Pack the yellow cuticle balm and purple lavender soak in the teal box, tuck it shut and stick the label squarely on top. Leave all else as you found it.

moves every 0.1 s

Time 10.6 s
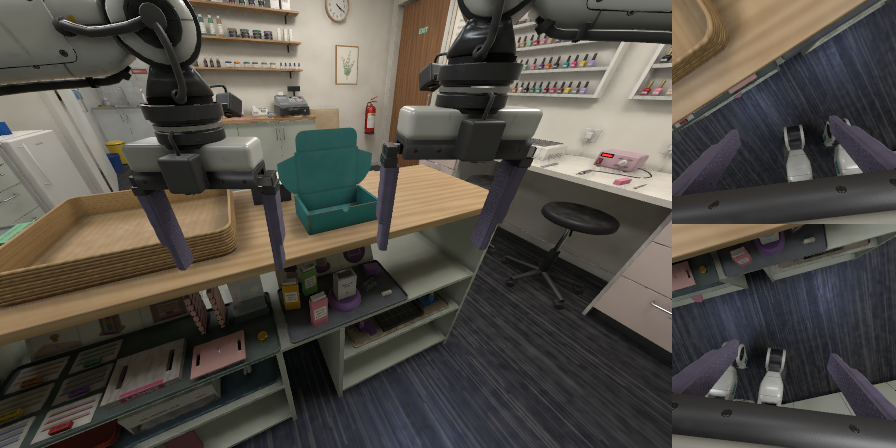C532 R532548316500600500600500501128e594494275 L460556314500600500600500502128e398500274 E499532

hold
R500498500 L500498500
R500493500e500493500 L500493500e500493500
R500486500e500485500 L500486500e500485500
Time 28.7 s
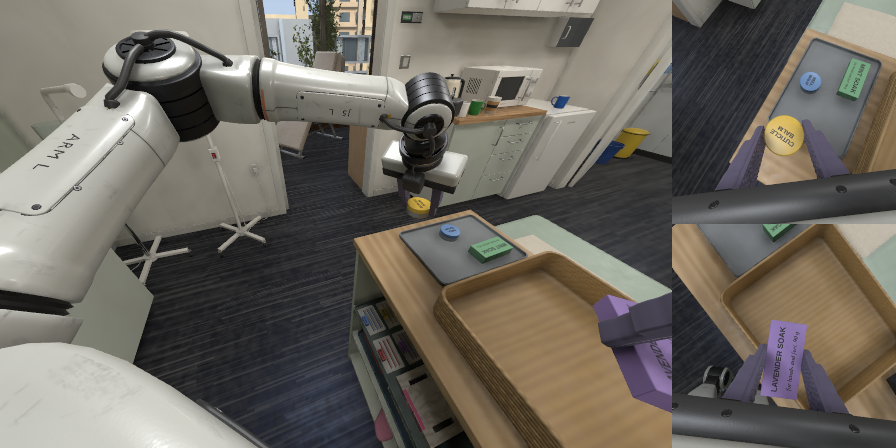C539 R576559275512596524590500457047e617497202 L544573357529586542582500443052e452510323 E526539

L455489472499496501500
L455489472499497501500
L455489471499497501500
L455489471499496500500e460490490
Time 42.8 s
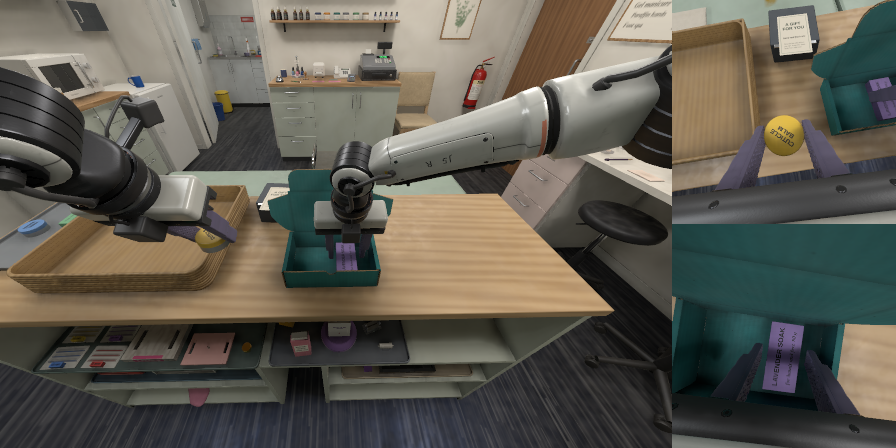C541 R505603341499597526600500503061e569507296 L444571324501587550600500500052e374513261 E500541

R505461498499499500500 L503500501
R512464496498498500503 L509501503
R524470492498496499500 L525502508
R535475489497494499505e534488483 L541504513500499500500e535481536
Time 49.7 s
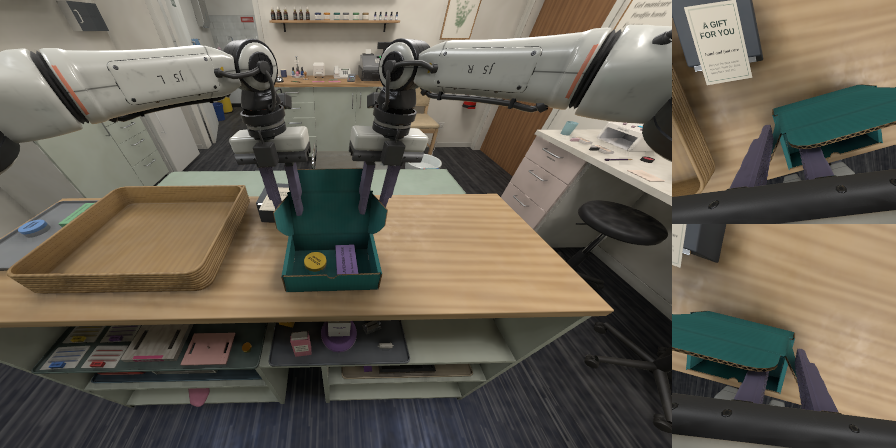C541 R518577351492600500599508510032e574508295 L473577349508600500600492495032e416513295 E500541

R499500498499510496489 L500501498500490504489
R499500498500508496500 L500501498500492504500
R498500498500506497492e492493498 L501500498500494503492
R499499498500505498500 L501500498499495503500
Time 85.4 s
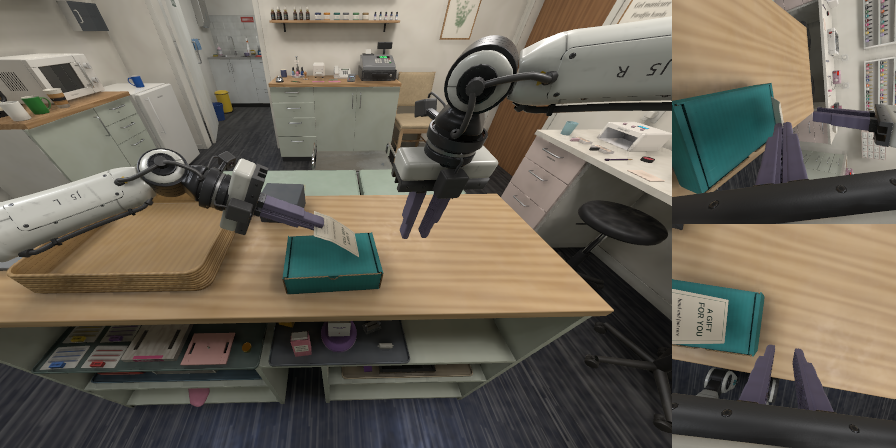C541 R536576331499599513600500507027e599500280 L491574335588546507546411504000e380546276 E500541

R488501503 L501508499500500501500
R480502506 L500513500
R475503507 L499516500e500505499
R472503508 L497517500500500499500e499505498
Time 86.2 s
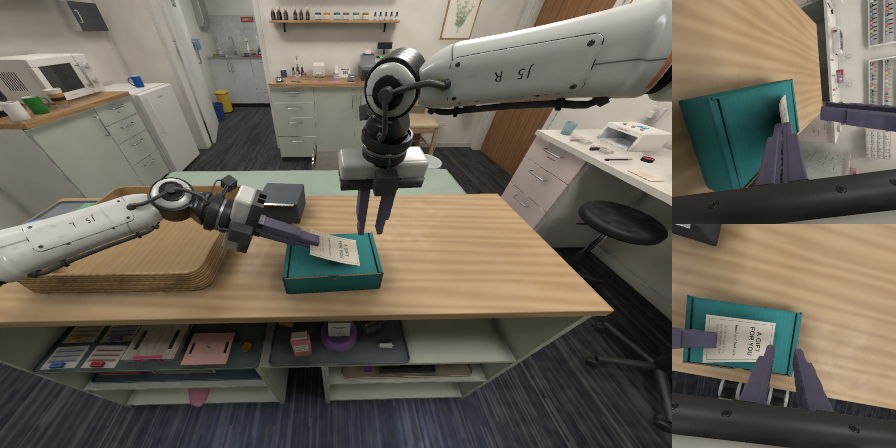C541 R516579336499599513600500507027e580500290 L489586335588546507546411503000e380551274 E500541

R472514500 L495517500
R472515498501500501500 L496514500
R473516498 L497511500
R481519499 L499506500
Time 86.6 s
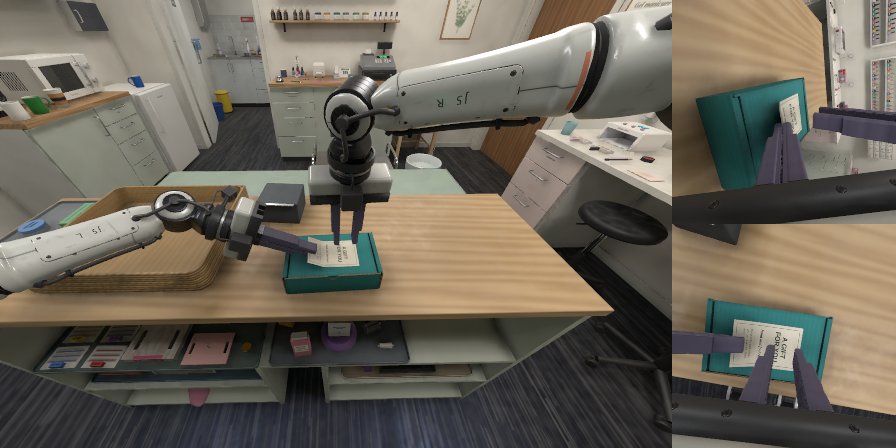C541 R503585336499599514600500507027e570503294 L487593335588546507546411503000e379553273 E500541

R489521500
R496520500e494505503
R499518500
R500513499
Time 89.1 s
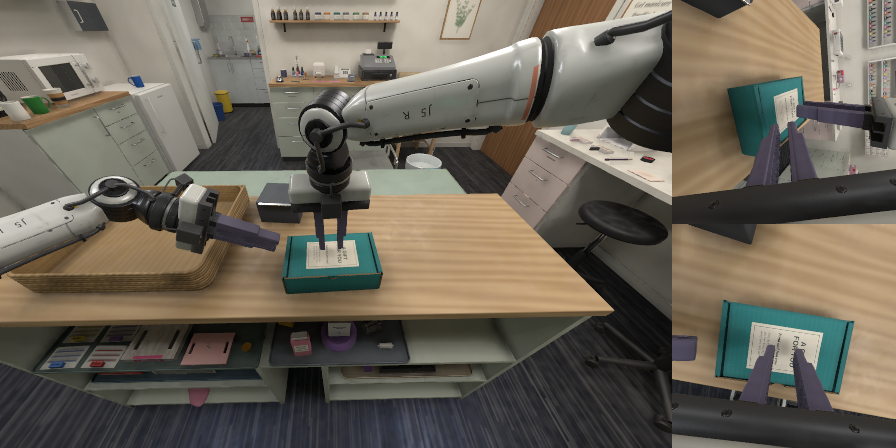C541 R495589335500599514600499508027e561504295 L466583332588546507546411504012e371548261 E500541

R487512499 L480476484
R495519500 L484475480
R499517500 L488478482
R500511500 L491484486
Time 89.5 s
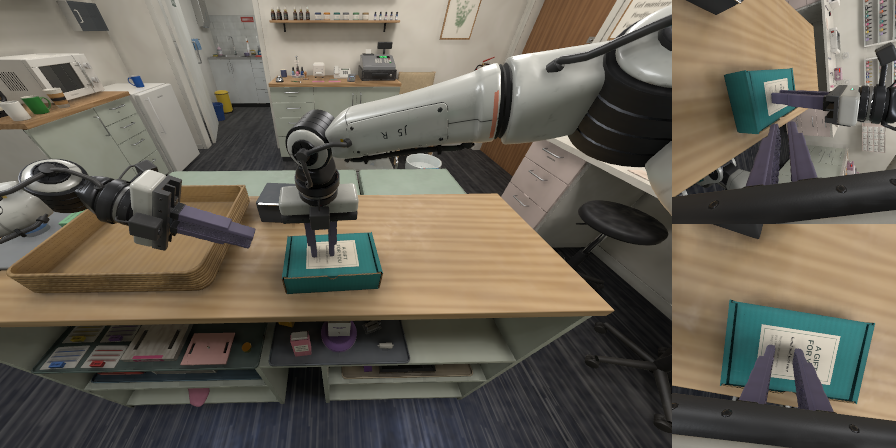C541 R491595335500599514600499508027e557508297 L459573325588546507546411503012e366544252 E500541

L495491492
hold
hold
hold
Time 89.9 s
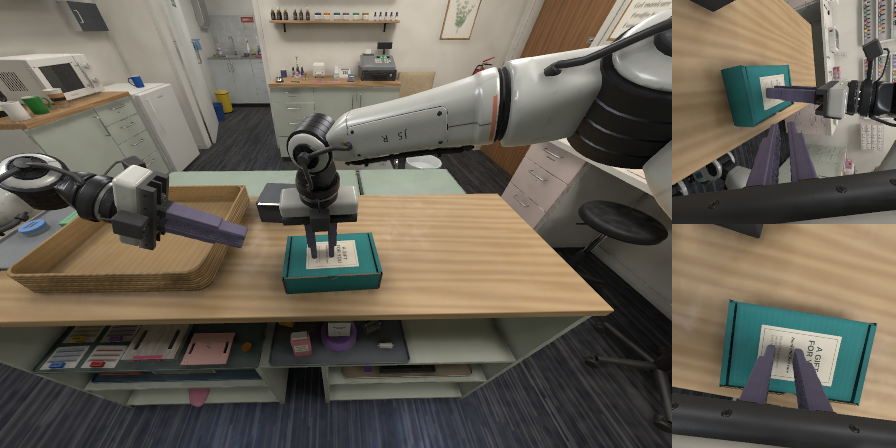C541 R491596335499599514600500508027e558508297 L457571323588546507546411503012e365543250 E500541

hold
hold
R500497500 L500500499500500500503
R501488500 L500499497500500500512
R501475499 L500497494
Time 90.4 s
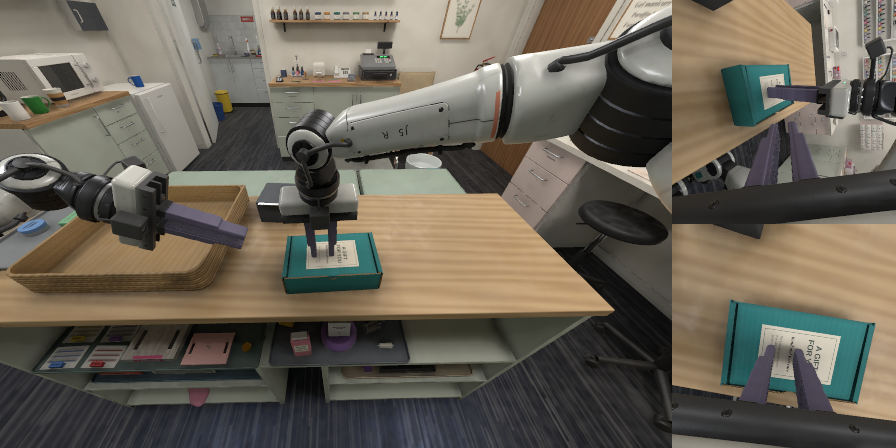C541 R491593335499599514600499508027e558507296 L458570322588546507546411503024e365543250 E500541

R504466498500500500509e505482492 L501496491500500500514
R513467493 L501494488
R523472487500500500522 L501493484500500500517
R534477482 L502492482
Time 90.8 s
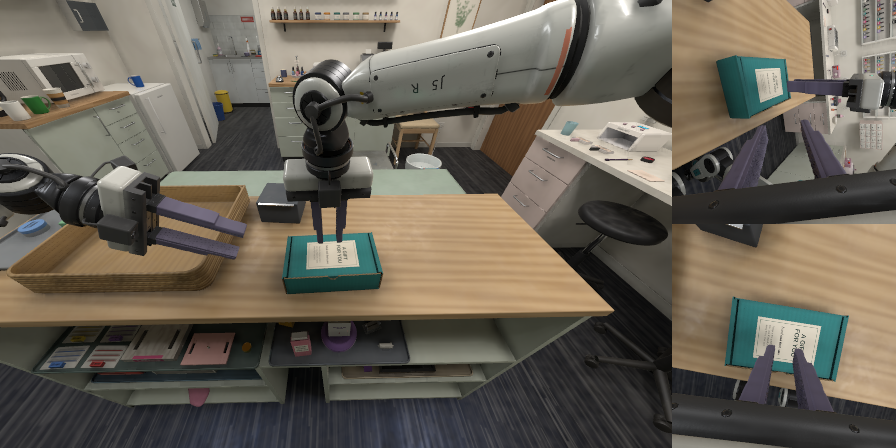C541 R497580332499599514600499508035e565499292 L458568317588546507546411504055e364541245 E500541

R540480478500500500527 L502492481500500500514
R543481476e544486479 L501492482
R544481476499500499513e543488477 L501493483500500500508
R543482477e542493476 L501494486
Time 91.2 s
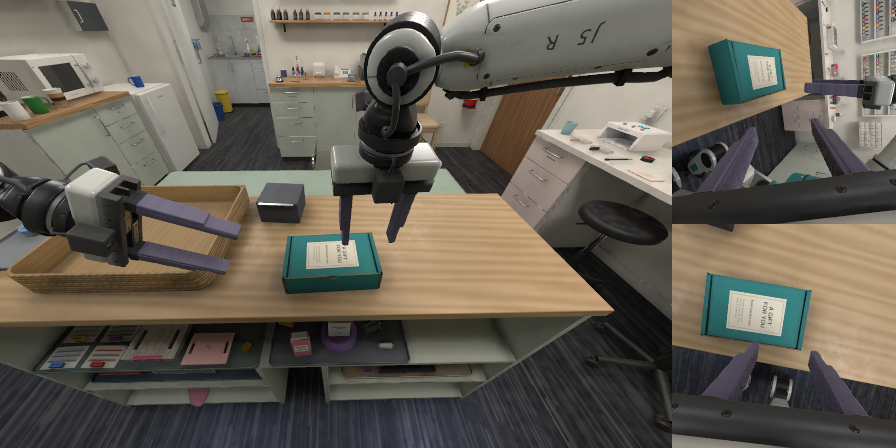C541 R515571322499599515600500508075e585493284 L459565309588546507546411504077e362539238 E500541

R541484478499500500505e539496475 L501496490500501500503
R532488483 L501498493
R521491488 L500498496
R510496494
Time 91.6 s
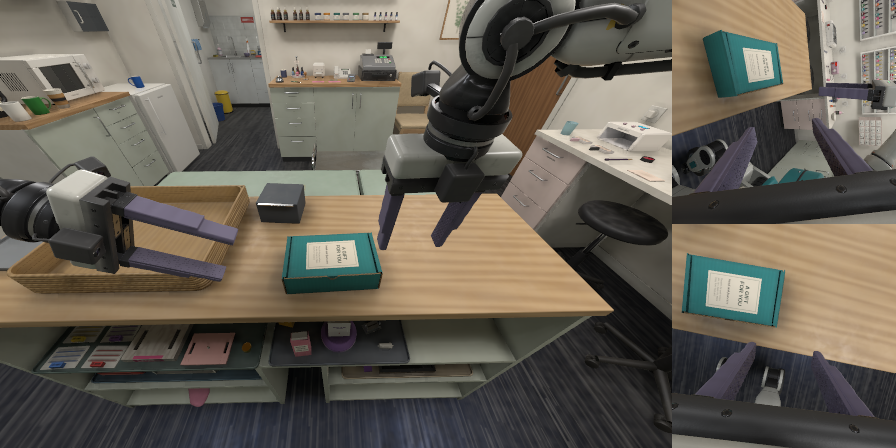C541 R528566315498599515600500508080e599493274 L459563305588547507546411503080e361539236 E500541

L500500500
hold
hold
hold
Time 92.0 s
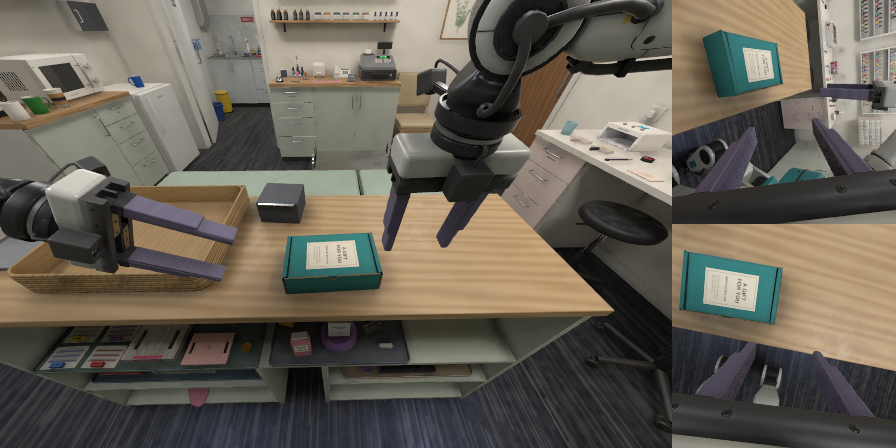C541 R530565314499599514600500508080e599493274 L459563305588546507546411503080e362539236 E500541

hold
hold
hold
hold
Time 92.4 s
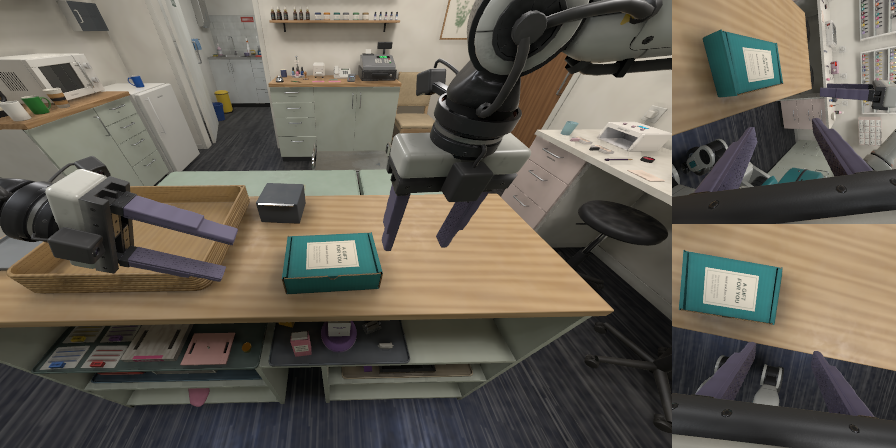C541 R530565314499599514600500508080e599493274 L459563305588546507546411503080e362539236 E500541

hold
hold
hold
hold
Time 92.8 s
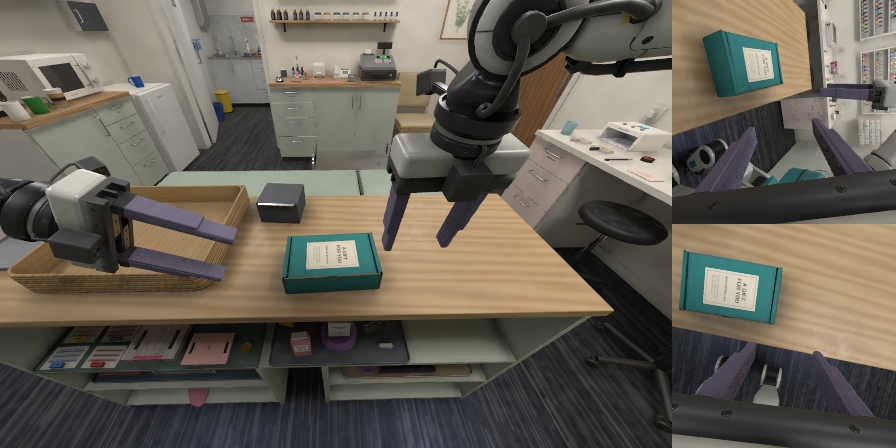C541 R530565314499599514600500508080e599493274 L459563305588546507546411503080e362539236 E500541

done
